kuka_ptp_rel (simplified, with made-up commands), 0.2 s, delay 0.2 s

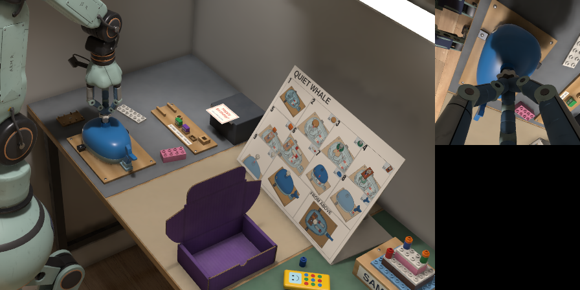R joints -18 -9 134 -5 44 22, 264 89 130, 0 0 -100, 100 -1 0, 0, tips 0 -5 145, 5 3 146, -4 4 145. Torso joints 166. Base. Camera -413 -1255 1204, 49 62 -62, 81 -58 6

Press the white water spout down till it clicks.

PTP_REL {A1 -0.19, A2 -2.35, A3 -0.93, A4 0.26, A5 3.19, A6 -0.18}
GRIP(17.8)
SET_thumb({thumb_x 0.0, thumb_y -42.5, thumb_z 19.4})
SET_index({index_x 43.6, index_y 25.8, index_z 30.4})
SET_middle({middle_x -44.6, middle_y 25.8, middle_z 30.5})
